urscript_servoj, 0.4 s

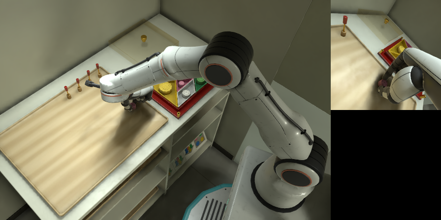R joints 3 41 95 -65 64 105, 648 -166 31, 0 0 -100, -4 -100 0, 6, tips 21 46 176, 23 86 178, 9 62 97, -14 57 86, -30 57 77. Torso joints 530. Base. Camera 277 496 1044, 19 -55 -81, -92 -38 4
servoj([0.0556, 0.7141, 1.6653, -1.1362, 1.1135, 1.8246])
rq_move(243)
set_thumb([0.021, 0.046, 0.176])
set_index([0.023, 0.086, 0.178])
set_middle([0.009, 0.062, 0.097])
set_ring([-0.014, 0.057, 0.086])
set_little([-0.030, 0.057, 0.077])
set_torso([0.530])
set_base([0.000, 0.000, 0.0000])

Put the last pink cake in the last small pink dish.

servoj([0.0921, 0.6288, 1.6940, -1.1094, 1.1027, 1.7122])
rq_move(255)
set_thumb([0.023, 0.055, 0.174])
set_index([0.023, 0.078, 0.176])
set_middle([0.009, 0.063, 0.092])
set_ring([-0.015, 0.059, 0.081])
set_little([-0.030, 0.058, 0.073])
